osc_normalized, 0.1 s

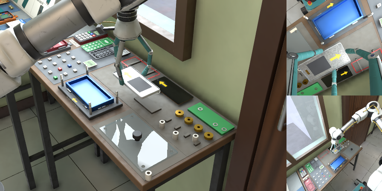R 546 5 94, 2 2 -100, 81 58 3, 82, tips 0 -47 199, 40 24 199, -42 24 200. Base. Camera 42 -926 782, 42 69 -59, 86 -51 1

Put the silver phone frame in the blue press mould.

[-0.104, 0.104, 0.005, 0.027, -0.010, 0.000, 0.23, 0.000, 0.000, 0.000, 0.000, 0.000, 0.000, 0.000, 0.000, 0.000, 0.000, 0.000, 0.000]
